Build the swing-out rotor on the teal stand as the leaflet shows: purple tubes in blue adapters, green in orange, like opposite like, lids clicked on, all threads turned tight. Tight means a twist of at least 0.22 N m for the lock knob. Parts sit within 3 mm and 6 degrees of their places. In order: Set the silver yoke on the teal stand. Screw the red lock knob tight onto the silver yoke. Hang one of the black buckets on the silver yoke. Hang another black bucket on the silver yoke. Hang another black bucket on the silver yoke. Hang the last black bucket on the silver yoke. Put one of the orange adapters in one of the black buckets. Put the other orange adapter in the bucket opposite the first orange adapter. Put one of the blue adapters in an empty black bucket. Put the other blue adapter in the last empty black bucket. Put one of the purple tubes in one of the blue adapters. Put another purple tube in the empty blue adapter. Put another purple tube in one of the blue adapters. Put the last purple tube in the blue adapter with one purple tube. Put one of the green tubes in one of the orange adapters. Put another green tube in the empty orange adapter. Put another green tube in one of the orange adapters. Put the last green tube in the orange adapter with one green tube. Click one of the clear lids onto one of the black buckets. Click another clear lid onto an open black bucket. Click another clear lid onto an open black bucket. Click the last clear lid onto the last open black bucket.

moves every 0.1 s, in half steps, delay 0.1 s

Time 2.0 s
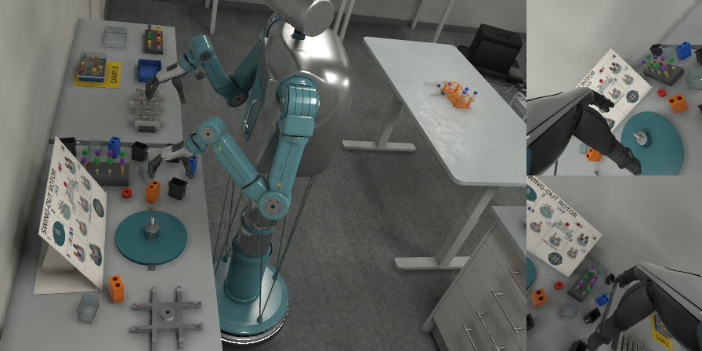C539 R458738628500600500400500495096t515488623i521606624m504606625e516744664 L473760555500600500600500506096t515512623i521394624m504394625e553749528

hold
B500500505
B500500516
B500500532
B499499547
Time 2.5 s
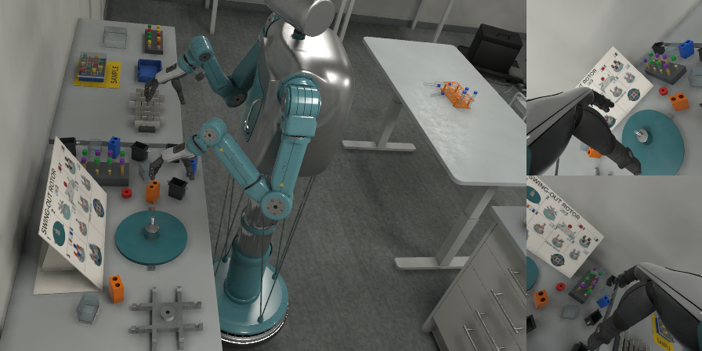C539 R458738623500600500401500490096t515488623i521606624m504606625e513744662 L476760551500600500599500510096t515512623i521394624m504394625e557749528

B499499558
B499499565
B499499568
B499499568
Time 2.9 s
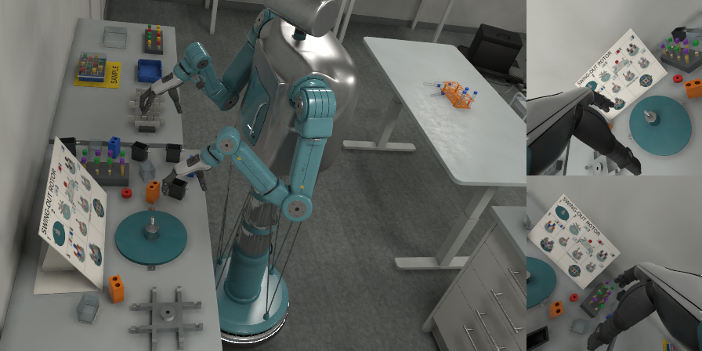C539 R458738604500600500404500471096t515488623i521606624m504606625e505744653 L490760537500600500596500529096t515512623i521394624m504394625e573749529

B499499563
B499500555
B500500542
B500500528
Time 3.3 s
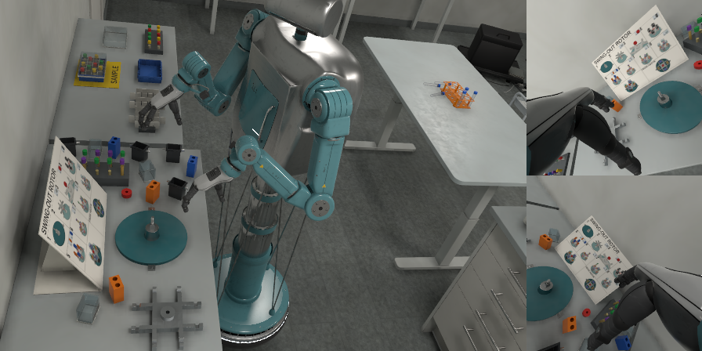C539 R461738587500600500411500455096t515488623i521606624m504606625e499744643 L504759526500600500589500545096t515512623i521394624m504394625e587749533

B500500512
hold
hold
R500502500 L500502500 B500500501
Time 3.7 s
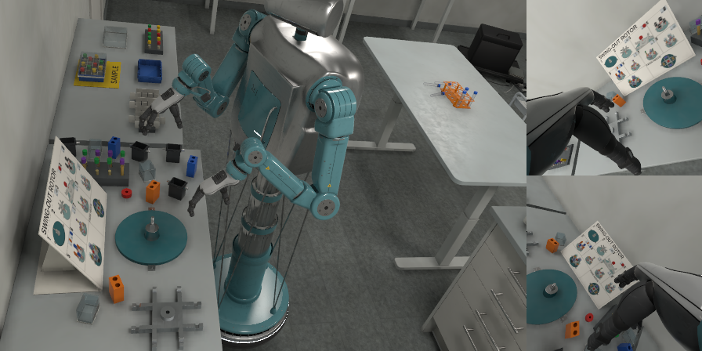C539 R461738585500600500412500453096t515488623i521606624m504606625e498744642 L505760525500600500588500547096t515512623i521394624m504394625e589749534

R500512500e505512496 L500512500e500512503
R500526500e509528492 L500526500e499528504
R500538500e510542490 L500538500e498542506
R500548500e511548493 L500548500e501546506
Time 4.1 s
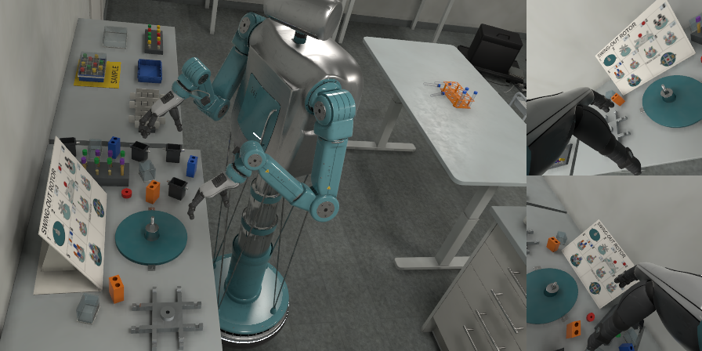C539 R461742584500600500412500453096t515488623i521606624m504606625e499747641 L506763525500600500588500547096t515512623i521394624m504394625e589751534

R500558500e514552498 L500558500e507546508
R500552500e510550497 L500552500e504546505
R500546500e506546495 L500546500e499546504
R500544500e505546494 L500544500e498546503
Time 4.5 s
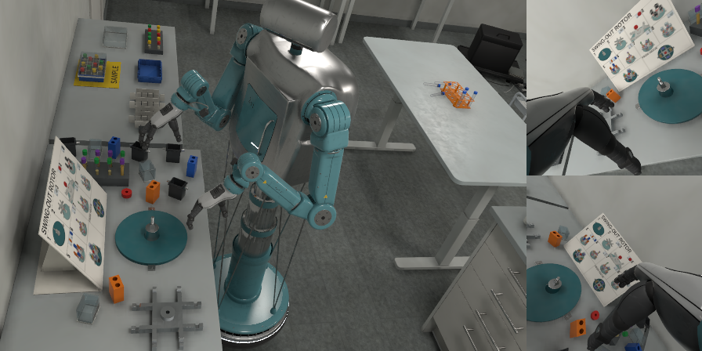C539 R461753584500600500412500453096t515488623i521606624m504606625e502757640 L506774525500600500588500547096t515512623i521394624m504394625e590761536

R500544500e503546492 L500544500e499546502
R500546500e506546492 L500544500e499546502
R500544500e507546491 L500542500e496546502
R500546500e507546491 L500546500e498546503
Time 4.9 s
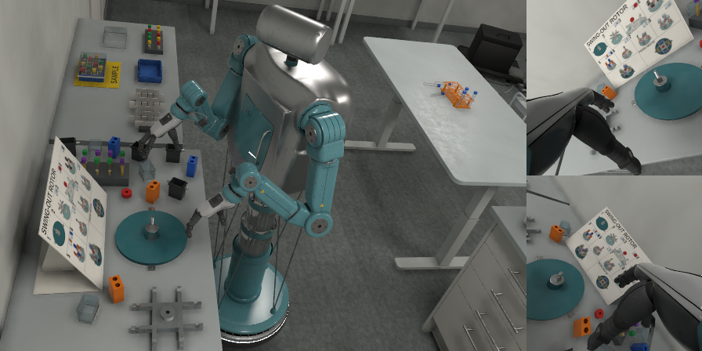C539 R461763584500600500412500453096t515488623i521606624m504606625e503767639 L506784525500600500588500547096t515512623i521394624m504394625e590771536

R500544500e507546491 L498546499e498546503
R500542500e509546489 L500544500e498544503
R500538500e505544486 L500538500e496544502
R500530500e499540482 L500530500e490546500
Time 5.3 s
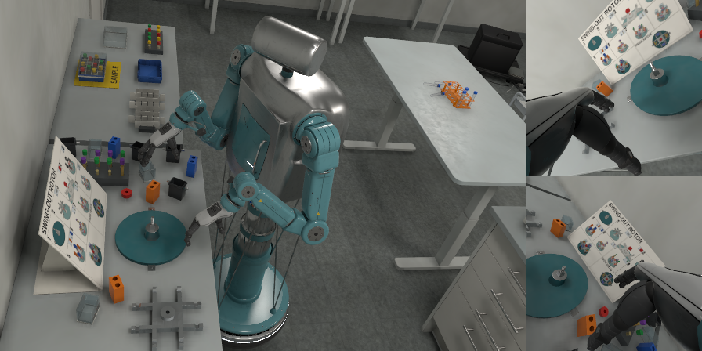C539 R461773584500600500412500453096t515488623i521606624m504606625e505779637 L506794525500600500588500547096t515512623i521394624m504394625e589783537

R500516500e501526483 L500516500e492530501
Re505508491 L500504500e496510502
hold
hold
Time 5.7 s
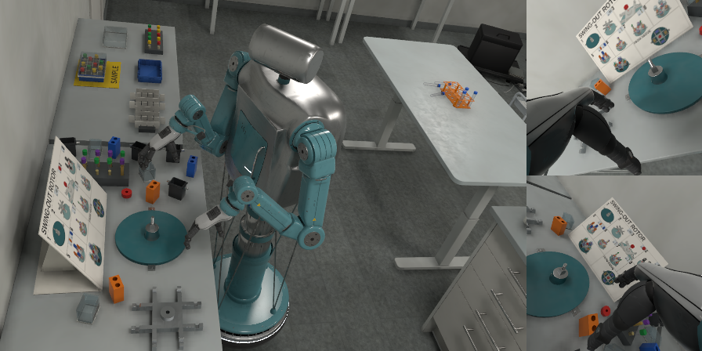C539 R461775584500600500412500453096t515488623i521606624m504606625e505783634 L505796525500600500588500547096t515512623i521394624m504394625e588787537

hold
hold
R485500516e483502515 L487508480500504500500t500499500
R466500537e468502531 L472516458500508500500i500501500m500501500
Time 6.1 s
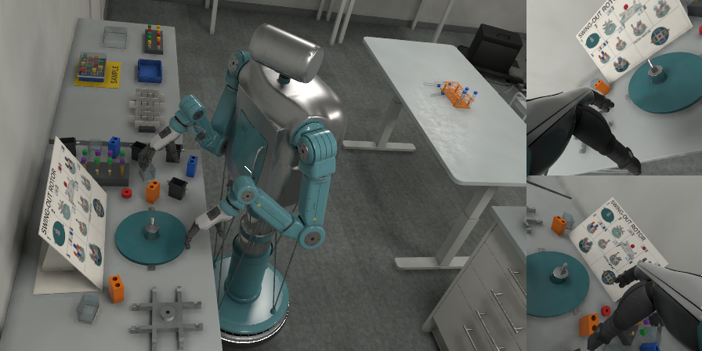C539 R460775585500600500412500453096t515488623i521606624m504606625e504783636 L505796523500600500589500546096t515512623i521394624m504394625e588786536

R443502557e450502555 L453524430500514500500
R428502573e432496579 L442528412500516500500
R421500583e423488600 L443530398500518500500
R420500587e430480607 L448528391499520502500
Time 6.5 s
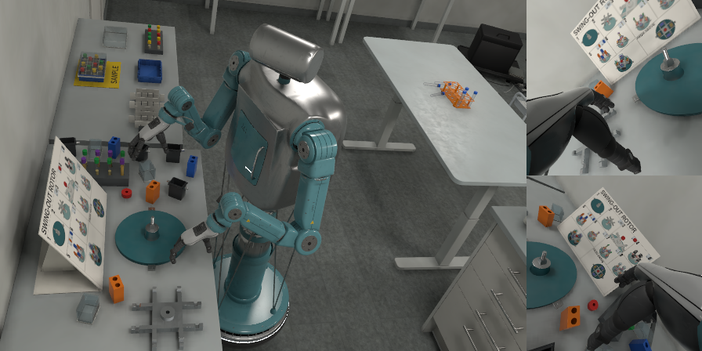C539 R449775598500600500412500453096t515488623i521606624m504606625e495783645 L495801509501600500593499538096t515511623i521396624m504395625e583785528

R421500586e452480592 L460526385500520503500
R426500579 L469524383500518503500
R441500563 L479520380499518502500
R457500545 L486518388499518502500
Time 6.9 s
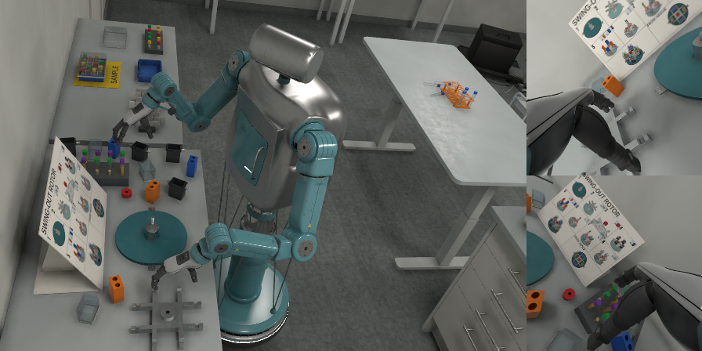C539 R433775615500600500412500453096t515488623i521606624m504606625e485779664 L487807486500600501597499524096t515511623i521395624m504395625e576778515

R477500523 L493518414499514502500
L497518445499508502500
L498516473
R502500501 L499510492
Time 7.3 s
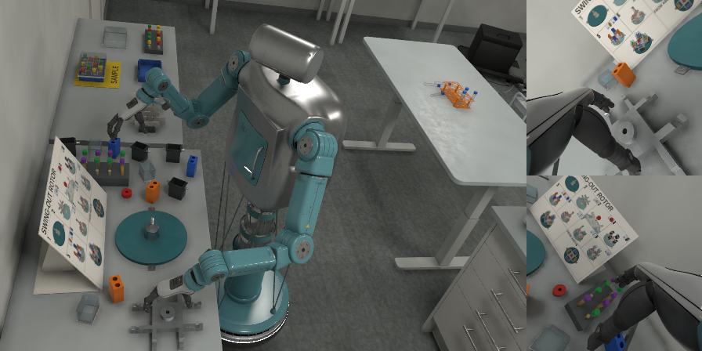C539 R429775619500600500412500453096t515488623i521606624m504606625e483778668 L486811469500600500599500515096t515511623i521395624m504395625e571772506

hold
hold
hold
hold
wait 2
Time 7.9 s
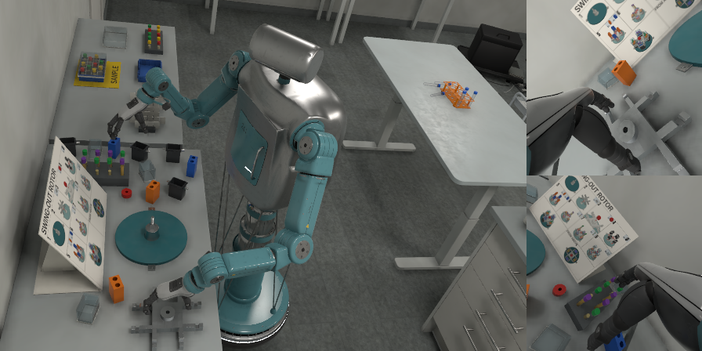C539 R429775619500600500412500453096t515488623i521606624m504606625e483778668 L486811469500600500599500516096t515511623i521395624m504395625e571772506

hold
L500502500
L500508500
L500524500500502500500
L499540502t500492501i500508501m500504500
L499548502t500491501i500509501m500510500
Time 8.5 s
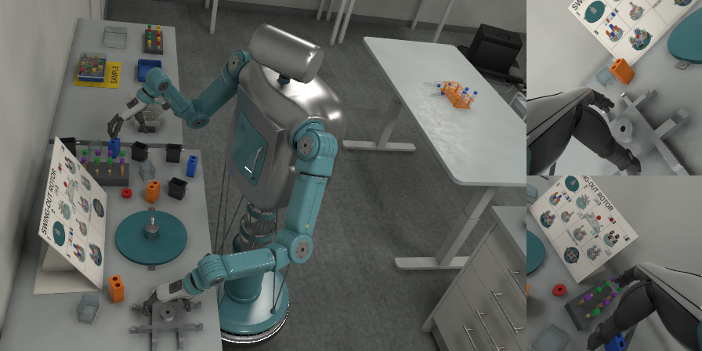C539 R429775619500600500412500453096t515488623i521606624m504606625e483778668 L485814469500600500599500515096t515511623i521396624m504395625e571772507

L500544500t500491501m500512500
L500526500t500494500i500506500m500505500
Lt500499500i500501500
Lt500486501i500508501m500503500
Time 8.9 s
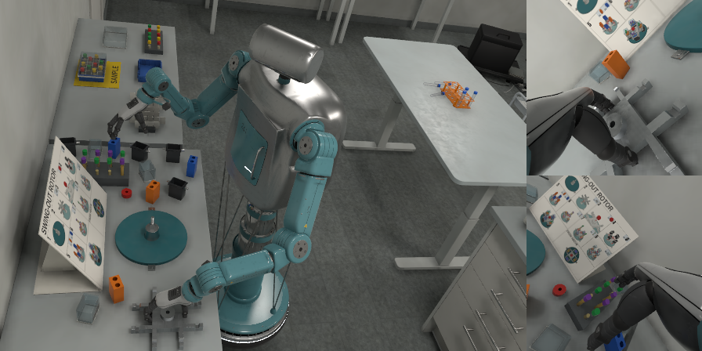C539 R429775619500600500412500453096t515488623i521606624m504606625e483778668 L485821469500600500599500515084t515503624i521404625m504404625e570773508

Lt501471500i499518501m500510500
Lt502459497i499526500m500514499
Lt502462498i499524501m500513500
L500502500t502464497i500524500
Lt502466498i500522500
Lt502467498
Lm500512499
L500500500t501468498i499521500
L499482502t501469499m500511500
L498454506i499520501
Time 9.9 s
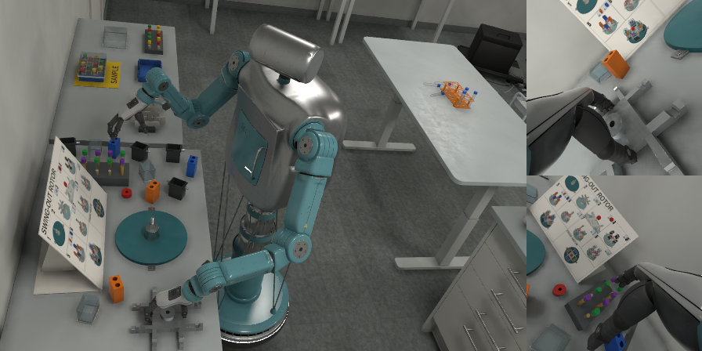C539 R429775619500600500412500453096t515488623i521606624m504606625e484778668 L485821469500600500599500515081t515501624i521405625m504405625e570773508

L490424525
L482404552
L474416579t502467498i500522500m500512499e488508516
L469436592t502466498i500523500
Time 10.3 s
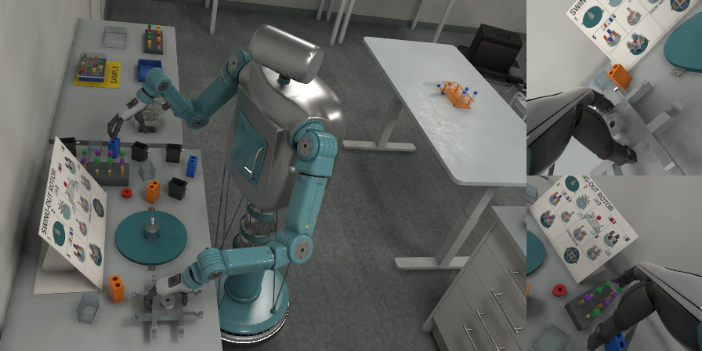C539 R429775619500600500412500453096t515488623i521606624m504606625e484778668 L483807477500600500599500515081t515501624i521405625m504404626e570774509

L468456604
L468464607
L467468608
L465470607
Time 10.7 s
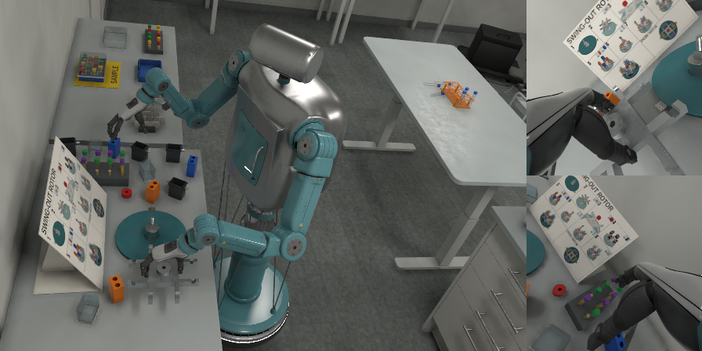C539 R429775619500600500412500453096t515488623i521606624m504606625e484778668 L477800496500600500599500515081t515501624i521405625m504405625e567776514

L467470608
L467470608
R500500500 L467468608
L465466607t501467498i499522500e453492519
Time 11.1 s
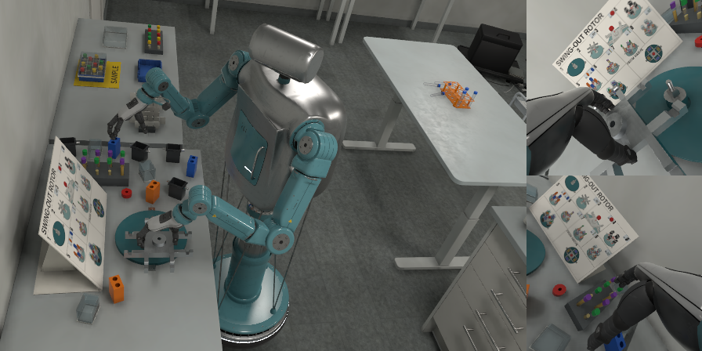C539 R429775619500600500412500453096t515488623i521606624m504606625e484778668 L470794518500600500599500515081t515501624i521405625m504405625e558779522

L466472606e454480495
L470480601e454472485
L478500577e467478487
L486520547e488492496
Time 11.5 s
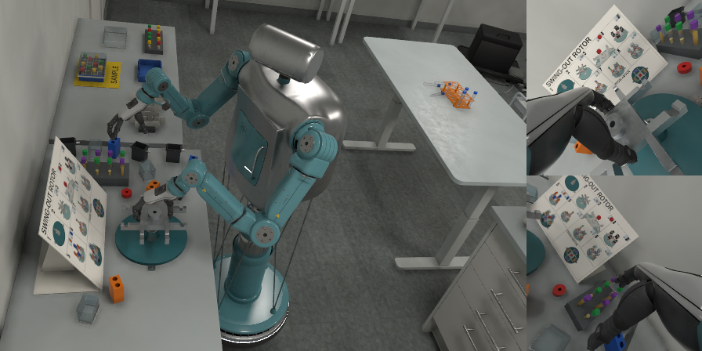C539 R429775619500600500412500453096t515488623i521606624m504606625e484778668 L464789540500600499599500515081t515501624i521405625m504405625e548776524

L495524519e502502501
L499514507e504504501
hold
hold
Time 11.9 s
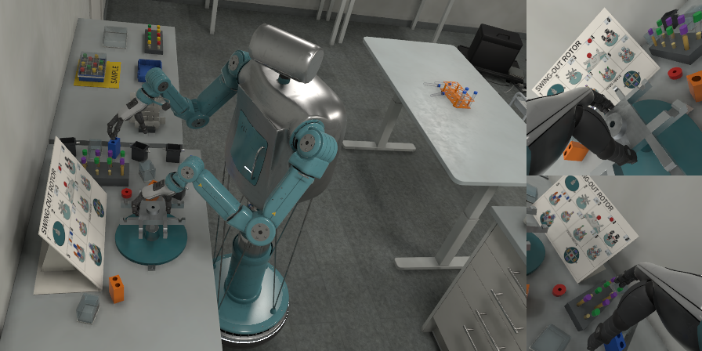C539 R429775619500600500412500453096t515488623i521606624m504606625e484778668 L462794547500600500599500515081t515501624i521405625m504405625e547775523

hold
hold
L500498500
L501502498502500501500
L501514498
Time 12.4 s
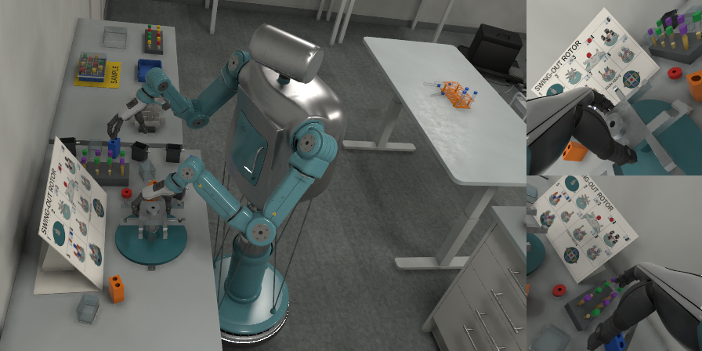C539 R429775619500600500412500453096t515488623i521606624m504606625e484778668 L462794547500600500599500515081t515501624i521405625m504405625e548775523

L500524500
L500534500
L500534500
L502526501
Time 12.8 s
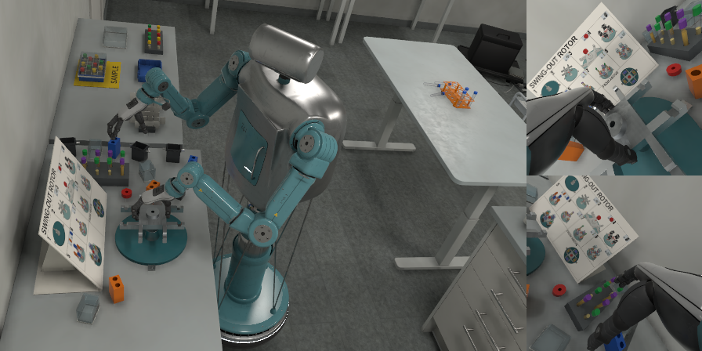C539 R429775619500600500412500453096t515488623i521606624m504606625e484778668 L462800547499600501599501515081t515501624i521405625m504405625e550777524

L502518501
L500512500
L500512500
L500512500t500468498i500521500m501511499
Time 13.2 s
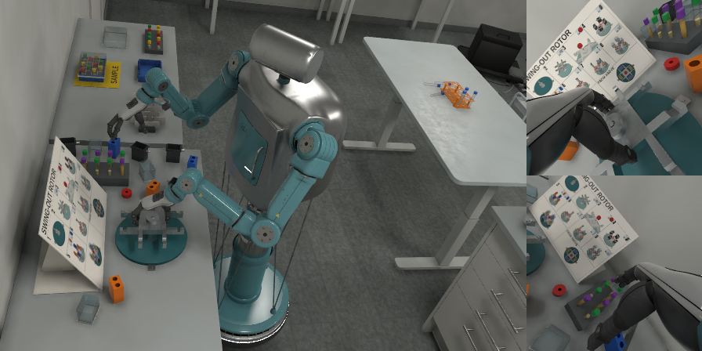C539 R429775619500600500412500453096t515488623i521606624m504606625e484778668 L462806547499600501599501515081t515501624i521405625m504405625e552778525

L500512500
hold
hold
L500496500
